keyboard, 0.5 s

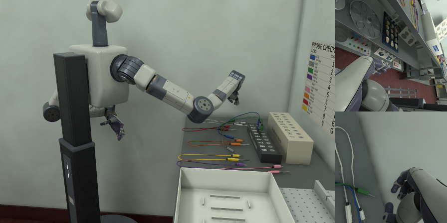R 383 467 1578, 44 87 22, -37 -5 93, 11, tips 17 29 107, 18 65 108, 6 44 74, -10 41 66, -21 39 59. L -299 576 1449, -24 4 -97, -87 -46 20, 96, tips 15 12 123, 21 -106 124, 4 -106 125, -13 -107 122, -28 -104 102. Base. Camera 591, 0 31 95, 100 -1 0

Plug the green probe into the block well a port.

R> a9 f63 w24 i2 q12 l9 x1
